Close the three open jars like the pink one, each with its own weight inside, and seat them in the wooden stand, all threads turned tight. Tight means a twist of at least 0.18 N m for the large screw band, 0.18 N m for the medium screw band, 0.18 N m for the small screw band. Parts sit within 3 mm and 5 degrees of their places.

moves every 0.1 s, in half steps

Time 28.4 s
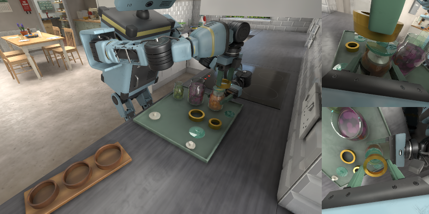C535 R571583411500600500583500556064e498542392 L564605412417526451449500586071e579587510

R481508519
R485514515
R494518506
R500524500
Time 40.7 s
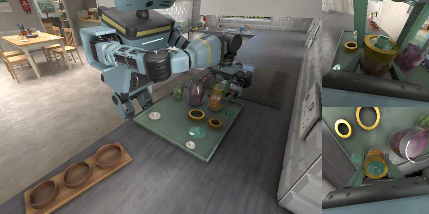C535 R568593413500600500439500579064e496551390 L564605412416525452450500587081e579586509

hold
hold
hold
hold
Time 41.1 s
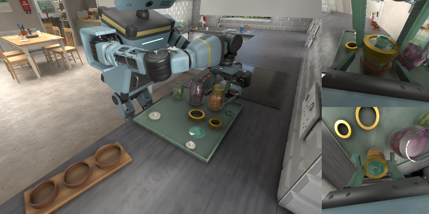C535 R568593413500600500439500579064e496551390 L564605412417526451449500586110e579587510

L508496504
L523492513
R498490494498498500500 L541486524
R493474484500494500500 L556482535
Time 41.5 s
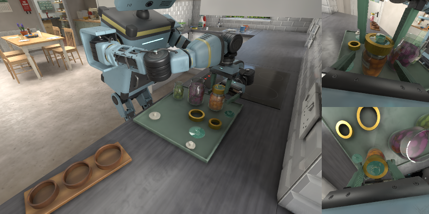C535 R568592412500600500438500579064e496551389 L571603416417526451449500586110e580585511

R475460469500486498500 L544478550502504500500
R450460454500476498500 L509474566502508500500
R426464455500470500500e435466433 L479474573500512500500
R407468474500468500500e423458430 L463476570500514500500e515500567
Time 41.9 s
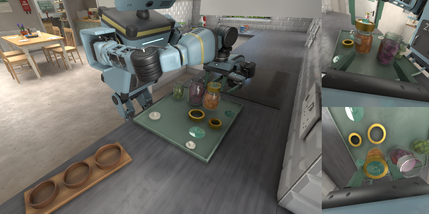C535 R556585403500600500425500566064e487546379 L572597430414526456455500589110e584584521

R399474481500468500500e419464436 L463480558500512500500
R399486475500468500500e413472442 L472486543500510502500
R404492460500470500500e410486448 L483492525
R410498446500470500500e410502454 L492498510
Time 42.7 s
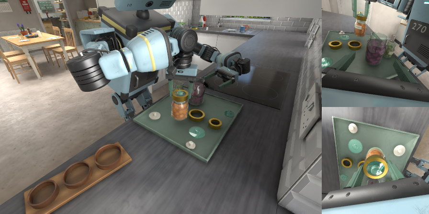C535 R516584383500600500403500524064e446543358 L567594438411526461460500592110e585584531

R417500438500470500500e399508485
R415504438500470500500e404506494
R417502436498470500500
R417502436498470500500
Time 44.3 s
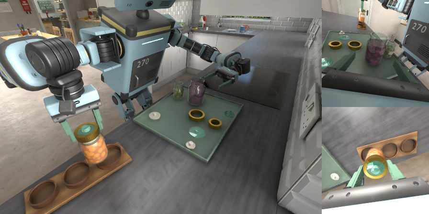C535 R442580328500600500422500437064e382546371 L567594438411526461460500592110e585583531

R430496449500476500500
R450496464498480500500
R471496479498488500500
R488496491
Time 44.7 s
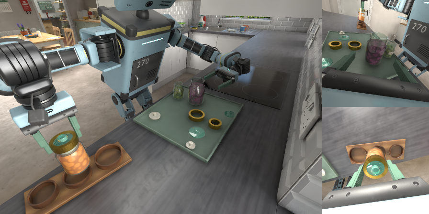C535 R432580321500600500430500428064e379546373 L567594438411526461460500592110e585583531

hold
R502496502
hold
R498500500
R490506498
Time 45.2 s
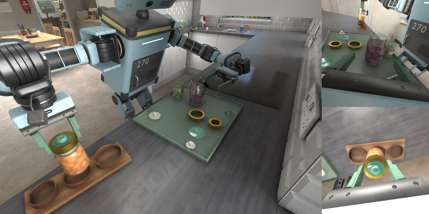C535 R432581321500600500431500428064e379546373 L567594438411526461460500592110e585583531

R486510495
R486512495
R492516496
R496522498
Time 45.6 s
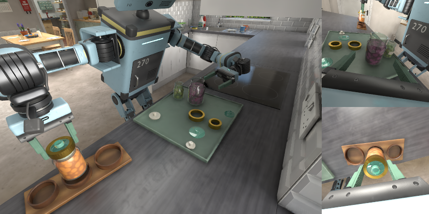C535 R429585320500600500430500428064e378546375 L567594438411526461460500592110e585583531

R500526500
R500528502
R500524502
R500522500
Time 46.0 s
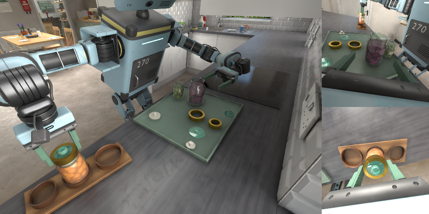C535 R429591320500600500430500428064e376546375 L567594438411526461460500592110e585583531

R500516502
hold
R500502502
hold
hold
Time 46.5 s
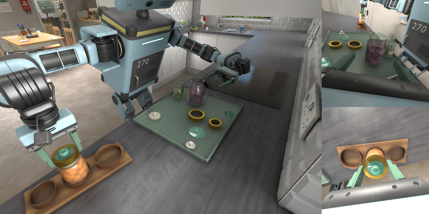C535 R429592320500600499431499428064e376546376 L567594438411525461460500592110e585583531

R500506500502500498517
hold
hold
hold
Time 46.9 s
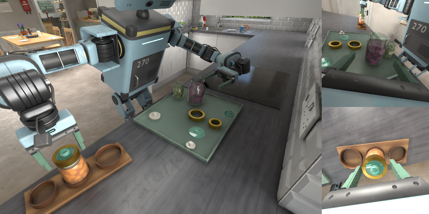C535 R429593320500600500431500428081e376546376 L567594438411525461460500592110e585583531

R500486502
R500464502
R504446504500494500500
R509438512500480502500
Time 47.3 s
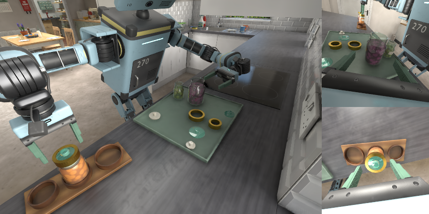C535 R430585321500600500433500425081e377546375 L567594438411526461460500592110e585583531

R525452531500470502500
R545476558500466500500
R559494577500464500500
R562500583500464500500
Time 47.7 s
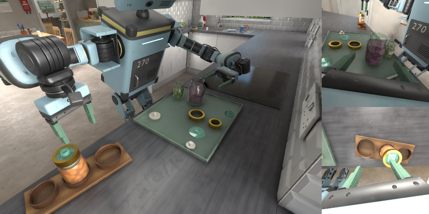C535 R440580334500600499455499411081e378545375 L567594438411525461460500592110e585583531

R562502583500464500500
R564502581502462500500
R564500581502462500500
R562500583502462500500
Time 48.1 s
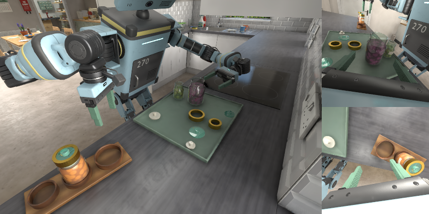C535 R454580352500600500483500402081e382546371 L567594438411525461460500592110e585583531

R562502583500464500500
R562502581500464500500e547496470
R562502581502462500500e558490469
R562504579502462498500
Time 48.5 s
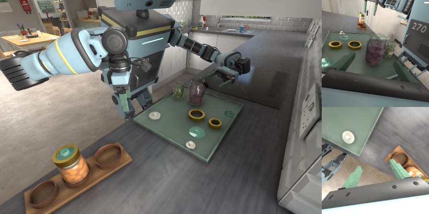C535 R469580370499600500511500401081e393545365 L567595438411525461460499592110e585583531

R561514575502464500500
R557524567500464500500
R553544561500462500500
R547558556502462498500
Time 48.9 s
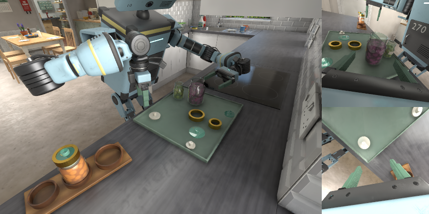C535 R481587384499600499539500408081e408547359 L567594438411526461460500592110e586584531

R542568554502464498500
R538574552500464500500
R530568543500470500500e548524494
R521552533500476498500
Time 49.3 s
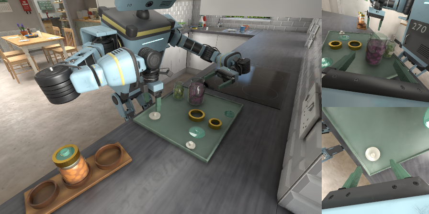C535 R489602395499600500561500420081e421553357 L567594438411526461460500592110e585584531

R513532521500486498500
R506514510502494500500
hold
hold
hold
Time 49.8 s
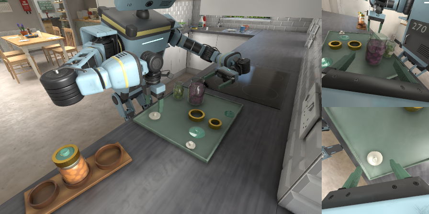C535 R490605397500600500565500424081e424554357 L567594438411525461460500592110e585583531

R498516500500500500460
R500532502500500500460
R500538504500500500462
R500536504
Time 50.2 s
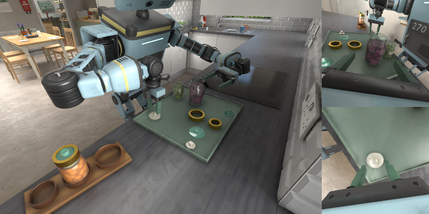C535 R490611397500600500565500424045e424557357 L567594438411526461460500592110e585583531

R500530502
R502522500
R502512500
R500504500
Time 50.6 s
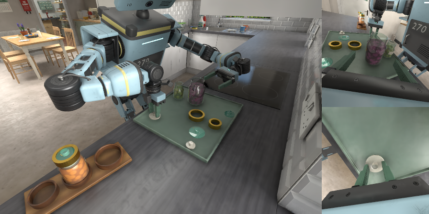C535 R490616398500600500565500424036e424559357 L567594438411526461460500592110e585583531

hold
hold
R500500500500502500494
hold
R500500500500500500494
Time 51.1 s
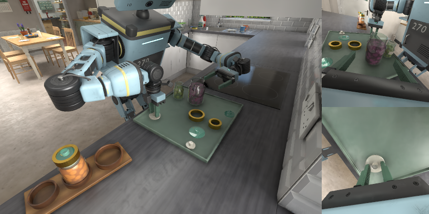C535 R490616398500600500564500423030e424560357 L567594438411526461460500592110e585583531

R500500500500500500494
hold
R500500500500500500494
hold
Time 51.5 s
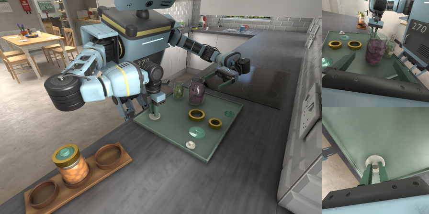C535 R490616398500600500564500423018e424560357 L567594438411525461460500592110e585583531

R500500500500500500494
hold
R500500500500500500495
hold
R500500500500500500495
R502488500
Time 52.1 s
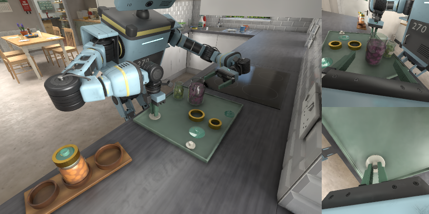C535 R490616398500600500564500423014e424560357 L567594438411525461460500592110e585583531

R506468500
R514444503
R522424507500504500500
R527412513500508500500e542456496
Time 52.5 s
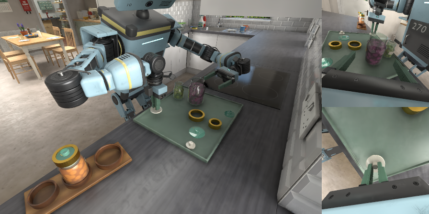C535 R493605398500600500563500422014e428555357 L567594438411526461460500592110e585583531

R529408519500510500500
R531406523500510500500
R533408526500508500500
R543420528500510502500
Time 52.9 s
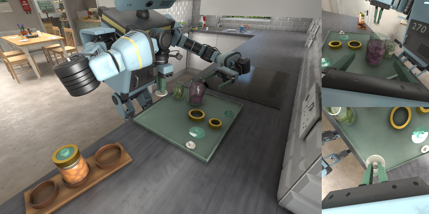C535 R500584403501600500557500418014e440545357 L567594438411525461460500592110e585583531

R558434535500510502500e575444517
R574454543500510500500e581440526
R582476548500510500500e585456532
R586494550500510500500e588482536
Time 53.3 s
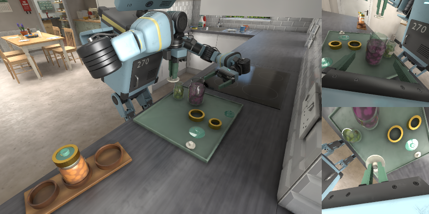C535 R515573412499600500550501414014e458534363 L567594438411525461460500592110e585584531

R588502548500510498500e588494542
R584514548500508498500e582502544
R578524546500508498500e572506543
R566528539500508498500e558508539
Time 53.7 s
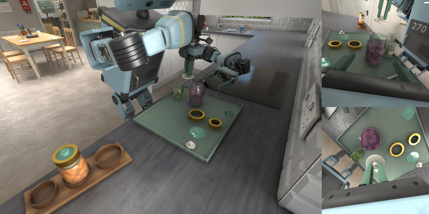C535 R533576422499600500544500410014e476534372 L567594438411525461460500592110e585583531

R549522526500506498500
R529516515
hold
R502502500500500500500
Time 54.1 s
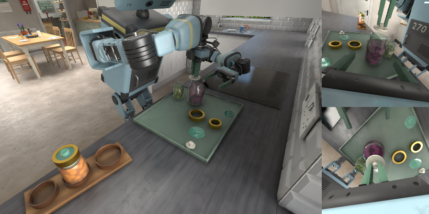C535 R541579426500600500542500409014e482535377 L567594438411525461460500592110e585583531

hold
hold
R510502506
R522506511
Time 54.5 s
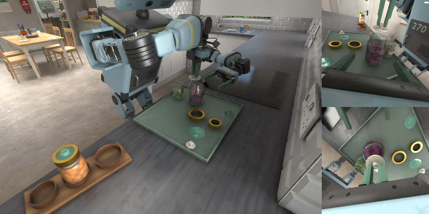C535 R542580427500600500542500409014e483535377 L567594438411526461460500592110e585583531

R525508513
R522508511
R514510507
R504516502
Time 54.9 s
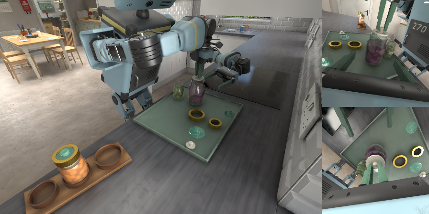C535 R546582429500600500542500409014e487536380 L567594438411525461460500592110e585583531

R500524500
R500528498
R500530498
R500528500
